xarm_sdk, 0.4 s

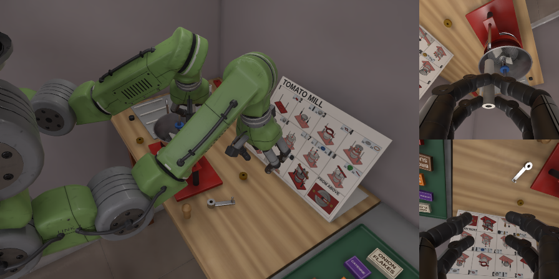R 524 -303 302, 31 0 -95, 0 100 0, 44, tips 19 -30 146, 18 30 146, -18 30 146, -18 -30 146. L 523 -68 327, 36 35 -87, -70 71 0, 0, tips 19 8 143, 18 -4 142, -18 -14 145, -18 13 145. Base. Camera 73 -566 794, 55 53 -65, 69 -72 0
right.set_servo_cartesian([524.1, -302.8, 302.2, 179.9, 18.0, 179.8])
right.set_gripper_position(293)
right.move_thumb(18.5, -29.5, 146.2)
right.move_index(18.4, 30.0, 146.4)
right.move_middle(-18.4, 30.0, 146.3)
right.move_ring(-18.4, -29.6, 146.3)
left.set_servo_cartesian([522.6, -68.5, 327.4, 180.0, 30.0, -135.5])
left.set_gripper_position(0)
left.move_thumb(18.6, 7.8, 143.4)
left.move_index(18.4, -3.5, 142.2)
left.move_middle(-18.4, -13.6, 145.4)
left.move_ring(-18.4, 13.5, 145.4)
base.move(0.0, 0.0, 0.0)

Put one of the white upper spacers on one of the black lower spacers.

right.set_servo_cartesian([523.3, -303.6, 302.4, 179.9, 18.1, 179.8])
right.move_thumb(18.5, -30.2, 146.4)
right.move_index(18.4, 30.3, 146.4)
right.move_middle(-18.4, 30.4, 146.4)
right.move_ring(-18.4, -30.5, 146.4)
left.set_servo_cartesian([524.3, -66.9, 315.7, 180.0, 30.1, -135.5])
left.move_thumb(18.6, 0.9, 140.0)
left.move_index(18.4, 7.0, 136.6)
left.move_middle(-18.4, 5.8, 136.4)
left.move_ring(-18.4, -5.9, 136.5)
base.move(0.2, 0.2, 0.0)
